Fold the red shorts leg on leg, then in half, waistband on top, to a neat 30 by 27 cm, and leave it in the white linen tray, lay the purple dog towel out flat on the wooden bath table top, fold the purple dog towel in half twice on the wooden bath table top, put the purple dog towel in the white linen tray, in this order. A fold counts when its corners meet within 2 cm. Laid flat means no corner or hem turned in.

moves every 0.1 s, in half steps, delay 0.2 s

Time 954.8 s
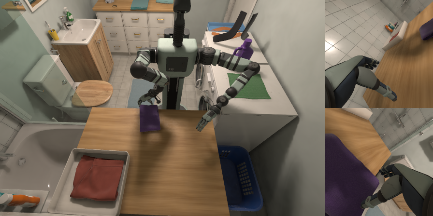C555 R470734423498600500400498496081t513489603i517589604m503590605r490590602e468637413 L563717371469590469564543563080t512510603i518411604m503411606r490410602e646663446

R499500470500498500500 B485500499
R499500470 B484501499
R497498472 B484501499
R499498472 B485500499
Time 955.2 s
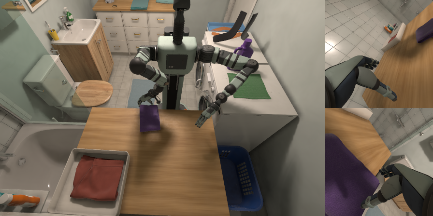C555 R470734423498600500400498496081t513489603i517589604m503590605r490590602e467636420 L563717378469590470564543563080t512510603i518411604m503411606r490410602e646663453

R499500472 B486500499
R497500474 B487500499
R497500476e500506500 B487500500
R497500480e498508498 B489500500
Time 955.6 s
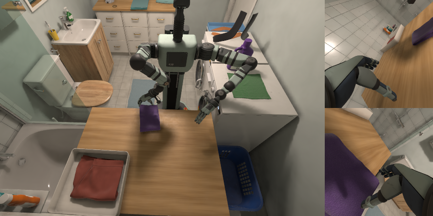C555 R470734423498600500400498496081t513489603i517589604m503590605r490590602e467636427 L563717384469590470565543563080t512510603i518411604m503411606r490410602e646663458

R499500484e500506498 B491500499
R499500486e500506498 B492500499
R498500490e502502500 B494500500
R498498496e500502500 B497500500
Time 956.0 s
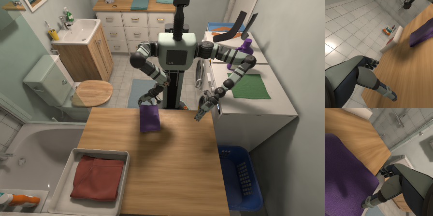C555 R470734423498600500400498496081t513489603i517589604m503590605r490590602e466637431 L563717388469590470565543563080t512510603i518411604m503411606r490410602e646663463

Re502502500
R498500500
hold
hold
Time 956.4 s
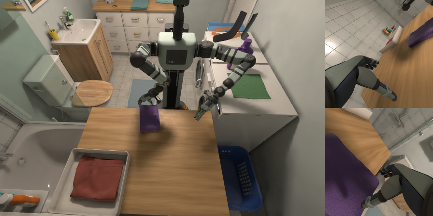C555 R470734423498600500400498496081t513489603i517589604m503590605r490590602e466636432 L563717389469590470565543563080t512510603i518411604m503411606r490410602e646663463

hold
hold
hold
hold
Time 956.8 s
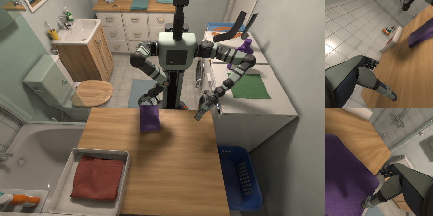C555 R470734423498600500400498496081t513489603i517589604m503590605r490590602e466636432 L563717389469590470565543563080t512510603i518411604m503411606r490410602e646663464

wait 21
R496498500500496500500
R492498496500490502500e510488504
R488498492498484502500e518480507
R486496491498480502500e518476509
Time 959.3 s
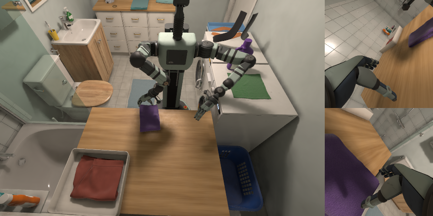C555 R470733423498600500400498494081t513489603i517589604m503590605r490590602e466636432 L563717389469590470565543563080t512510603i518411604m503411606r490410602e646663464

R484494491498474502500e518472511
R482494489498472504500e520474511
R481496487498470504500e518480509
R483496487498470504500e506486506
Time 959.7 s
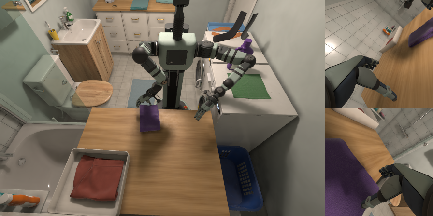C555 R466733420495600498403495474081t513489603i517589604m503590605r490590602e471629435 L563717389469590470565543563080t512510603i518411604m503411606r490410602e646664464

R484494489498470504500
R484496491498470502500
R484496491496470502500
R484496493496470504500
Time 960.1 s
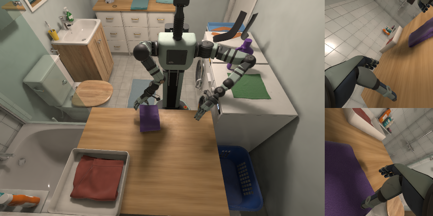C555 R463732416493600495412492453081t513489603i517589604m503590605r490590602e471627436 L563717389469590470565543563080t512510603i518411604m503411606r490410602e646663463

R484496495498470504500
R486496497498470504500
R488496498498472504500
R488496498498472502500
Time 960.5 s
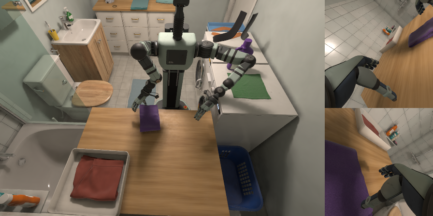C555 R460731414491599491426488434081t513489603i517589604m503590605r490590602e467626437 L563717389469590470565543563080t512510603i518411604m503411606r490410602e646663464

R488498500496470502500
R488498502494470502500
R490498504494470502500
R490498504492472502500
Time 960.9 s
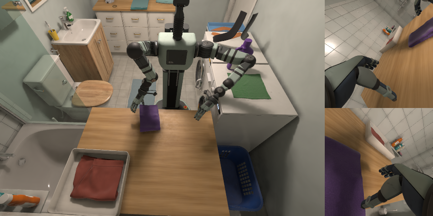C555 R457730414491599487443484419081t513489603i517589604m503590605r490590602e461626438 L563717389469590470565543563080t512510603i518411604m503411606r490410602e646663464

R488498504492472502500
R490500504494472502500
R492500506494476500500
R492500506494480500500e386512562
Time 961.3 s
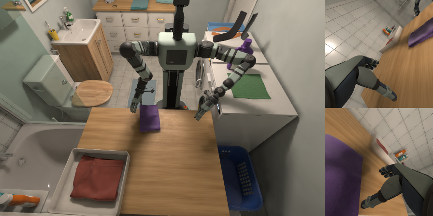C555 R455730414493598480462479410081t513489603i517589604m503590605r490590602e447627442 L563717389469590470565543563080t512510603i518411604m503411606r490410602e646663464

R494500506494482500500e383520579
R498498504496482500500
R500496502496482502500e392554598
R500498502496482500500e419558587
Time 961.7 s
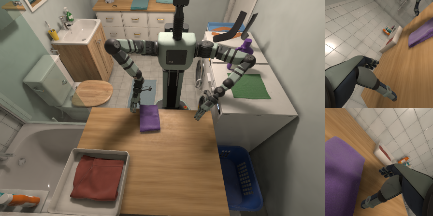C555 R454730414495597475473475407081t513489603i517589604m503590605r490590602e428629453 L563717389469590470565543563080t512510603i518411604m503411606r490410602e646663464

R498498502496482500500e435558581
R498496500494478502500
R498496500490472502500e453566584
R498498502488470500500
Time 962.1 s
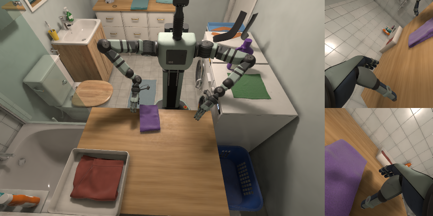C555 R453730414497596472486472405081t513489603i517589604m503590605r490590602e409641472 L563717389469590470565543563080t512510603i518411604m503411606r490410602e646663463

R500498504486472501500
R507500514480482501500
R511502524474490499500
R515502535470494497500
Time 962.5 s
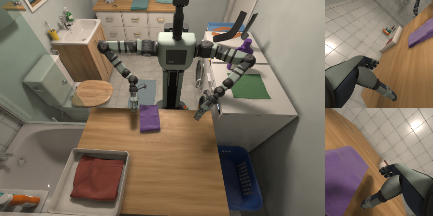C555 R453729415503592461506461408081t513489603i517589604m503590605r490590602e400657491 L563717389469590470565543563080t512510603i518411604m503411606r490410602e646663463

R518504545468496497500
R518506551468498497500
R520506553468500497500
R524514555470502499500
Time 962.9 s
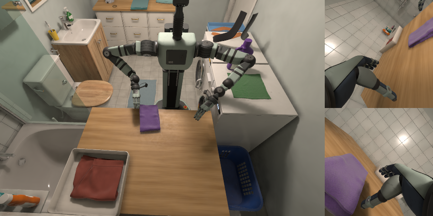C555 R456731424507580441508441420081t513489603i517589604m503590605r490590602e401678507 L563717389469590470565543563080t512510603i518411604m503411606r490410602e646663463

R524524555470506499500
R524530555472508497500e553570570
R524532551478506497500e548554550
R522528539484504499500e539538537
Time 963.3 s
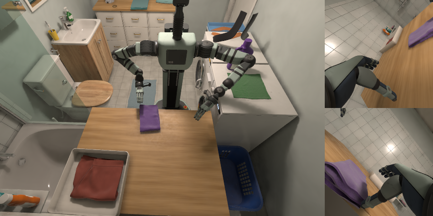C555 R461735436505565425504424435081t513489603i517589604m503590605r490590602e411695525 L563717389469590470565543563080t512510603i518411604m503411606r490410602e646663463

R515522529488504498500e529526527
R507510516
R502502506498500500500
hold
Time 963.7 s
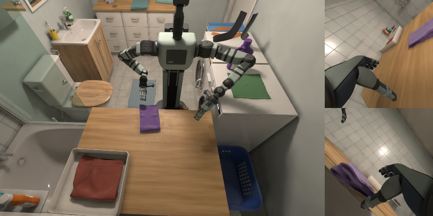C555 R465739442503558419502419442081t513489603i517589604m503590605r490590602e418701531 L563717389469590470565543563080t512510603i518411604m503411606r490410602e646663463

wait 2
Rt502511502i501507498m500511498r499510497
Rt504525502i503516493m500518494r498518492
Rt505537501i503513493m500519492r497518491
Rt504533500i502510494m500516492r497517489
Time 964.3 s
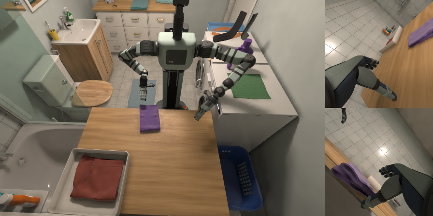C555 R465739442503558419502419442081t513495604i518592603m503596604r489595601e418701531 L563717389469590470565543563080t512510603i518411604m503411606r490410602e646663463

Rt502523499i502511493m500511495r498512491
Ri501513490m500507496
Ri501510491m500506497
Rm500506497
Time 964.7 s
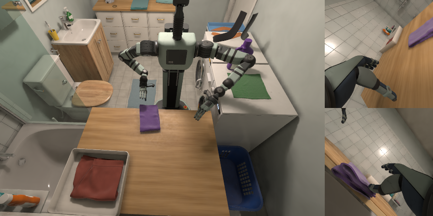C555 R465739442503558419502419442069t518531605i521608594m503616596r486616588e418701531 L563717389469590470565543563080t512510603i518411604m503411606r490410602e646663463

hold
Ri500501499m500503498
hold
Rt500499500
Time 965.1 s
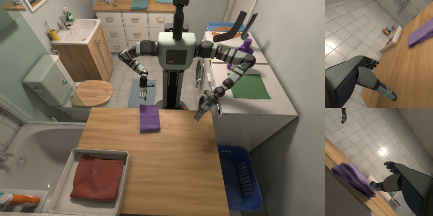C555 R465739442503558419502419442073t518534605i521616586m503622592r486617587e418701531 L563717389469590470565543563080t512510603i518411604m503411606r490410602e646663463

R498502502t500499500
R500512500t500499499
R502522500500502500500
R502532500
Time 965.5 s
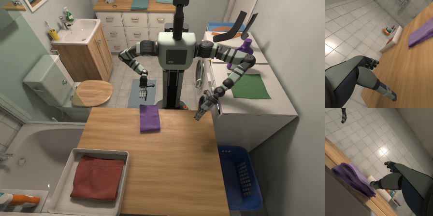C555 R465740442503558419502419442074t518533605i521616586m503623591r486617587e418702531 L563717389469590470565543563080t512510603i518411604m503411606r490410602e646663463

R504540498500502500500
R504544498500502500500
R504542498500502500500
R502536498500502500500
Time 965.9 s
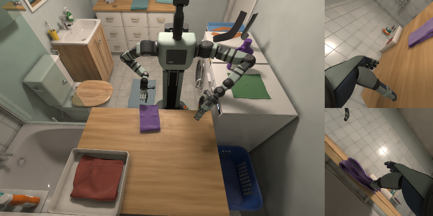C555 R465748441502558419502419442074t518534604i521616586m503623591r486617587e423708532 L563717389469590470565543563080t512510603i518411604m503411606r490410602e646663463

R502528500500502500500
R502514502
R500504502
hold
